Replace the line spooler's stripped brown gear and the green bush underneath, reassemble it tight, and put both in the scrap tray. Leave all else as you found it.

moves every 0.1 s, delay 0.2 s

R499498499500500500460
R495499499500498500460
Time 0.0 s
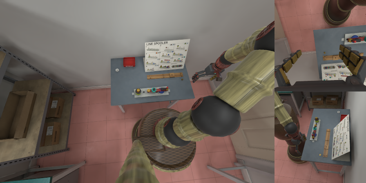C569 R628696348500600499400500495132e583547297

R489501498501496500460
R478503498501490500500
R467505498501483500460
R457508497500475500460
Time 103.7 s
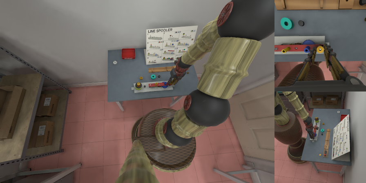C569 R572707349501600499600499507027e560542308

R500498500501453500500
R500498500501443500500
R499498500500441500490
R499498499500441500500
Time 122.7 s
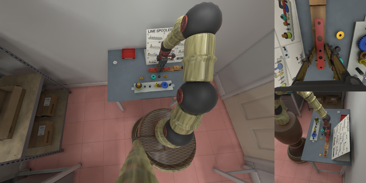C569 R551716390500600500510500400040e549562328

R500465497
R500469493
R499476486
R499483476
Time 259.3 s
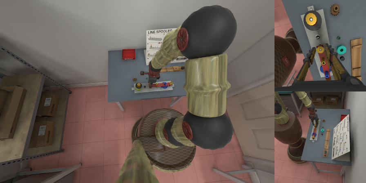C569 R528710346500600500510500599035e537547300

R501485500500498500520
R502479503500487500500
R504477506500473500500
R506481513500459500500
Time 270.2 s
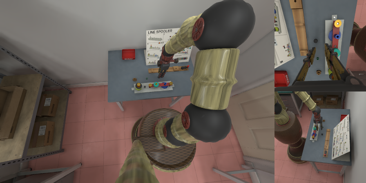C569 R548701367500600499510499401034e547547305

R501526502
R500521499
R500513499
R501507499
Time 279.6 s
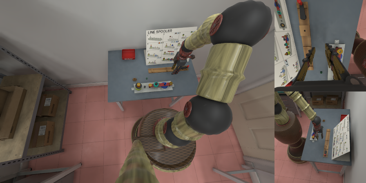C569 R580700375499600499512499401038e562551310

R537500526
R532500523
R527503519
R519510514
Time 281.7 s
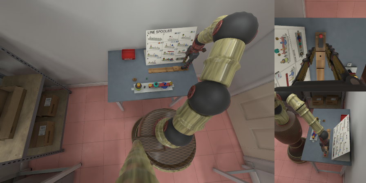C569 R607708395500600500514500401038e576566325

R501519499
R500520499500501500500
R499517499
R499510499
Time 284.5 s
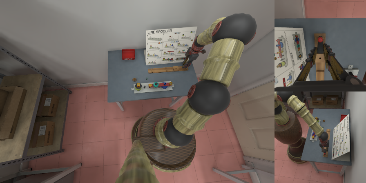C569 R607709394501600500513500401024e577568326

R477489478500501501500
R471494471
R466495466
R462495463
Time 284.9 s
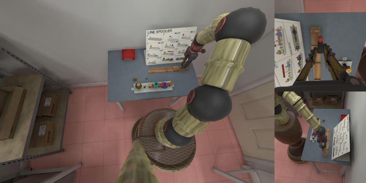C569 R600703387500600500512500401024e572559319

R461495462499501500500
R460495461
R461496462
R463496464500501501500
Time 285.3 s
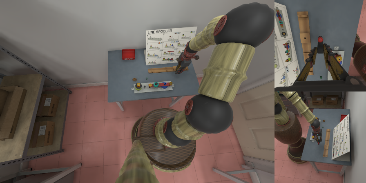C569 R584701372501600500511500401024e564551310

R466496466
R471496470
R476498476499500501500
R481502481
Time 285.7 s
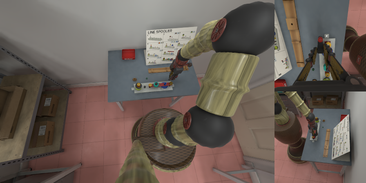C569 R568700357501600501510501401024e556545299

R485506485
R491508490
R496507495
R499504498
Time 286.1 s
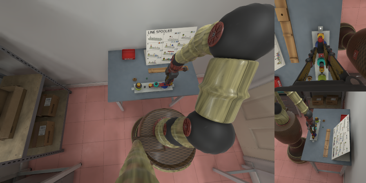C569 R560702350500600500510500401024e552543295

hold
hold
hold
hold
R501499499
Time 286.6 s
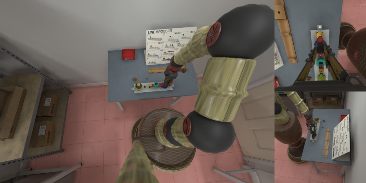C569 R560703349500600500510500401024e552544297

R502499499
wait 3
R500500499
R500502499
R500503499
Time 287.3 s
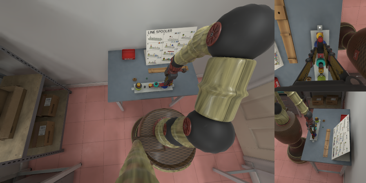C569 R560704349500600500510500401024e552544297

R500502499
R501501499
R501501499
R500501499
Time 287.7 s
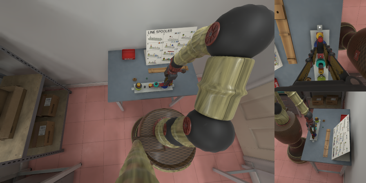C569 R560705349500600500510500401024e552545298

R500501499
R501501499
R501502499
R500502499
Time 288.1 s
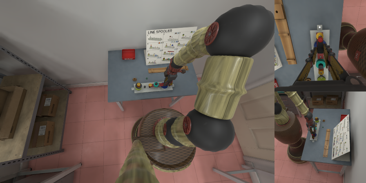C569 R560706349500600500510500401024e553546299

R500502499
R500499499
hold
hold
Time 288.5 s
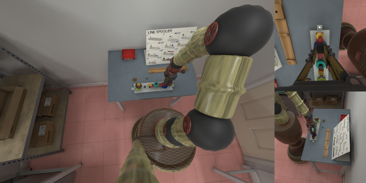C569 R560707349500600500510500401024e553546299

hold
R501499499
hold
hold
R500500499
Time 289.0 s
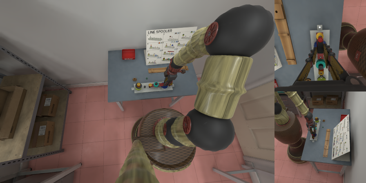C569 R560706349500600500510500401024e553546299

R500501499
R500503499
R500504499
R500505499
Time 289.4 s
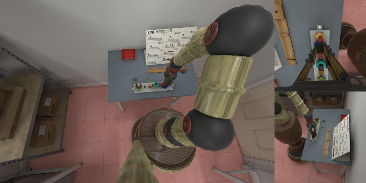C569 R560707349500600500510500401024e553546299

R500507499
R500508499
R501509499
R501509499
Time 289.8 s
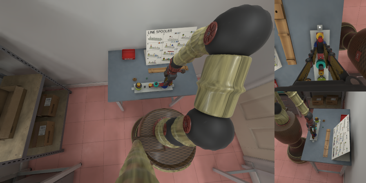C569 R560707350500600499510499401024e553546300

hold
hold
R501504499
R501500499
R501499499
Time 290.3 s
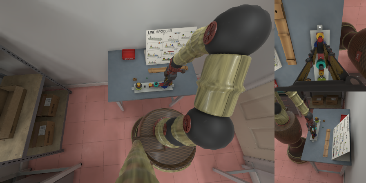C569 R560707350500600499510499401024e553547301

R501499499501500500514
hold
hold
hold
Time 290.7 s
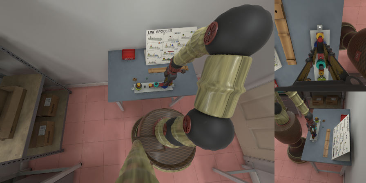C569 R560707349500600499510499401024e553546299

hold
hold
hold
hold
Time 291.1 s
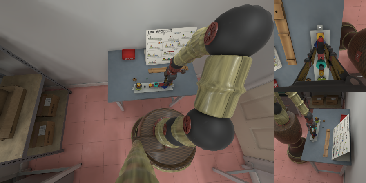C569 R560707349500600500510500401033e553546299

R500497499
R500492499
R500486499
R499478499
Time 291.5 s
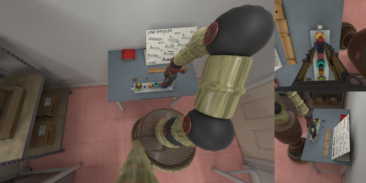C569 R560706349500600500510500401038e553546299

R496473500500500500492
R488476502
R479485505
R470496507
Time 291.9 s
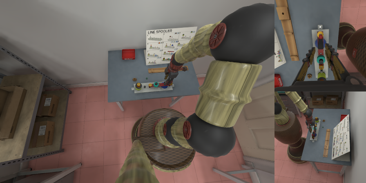C569 R559697350500600500510500401038e551541293

R463503509
R456507511
R451508512
R449508512
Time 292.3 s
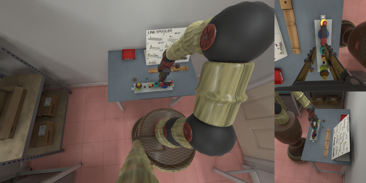C569 R545696353501600500510499401030e546541293

R448508512
R448508512
R449508512
R452508511
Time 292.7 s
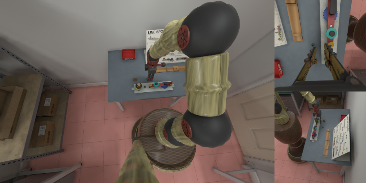C569 R523700359502600500510499401030e537545299

R456508510
R464510509
R471513507
R481518504
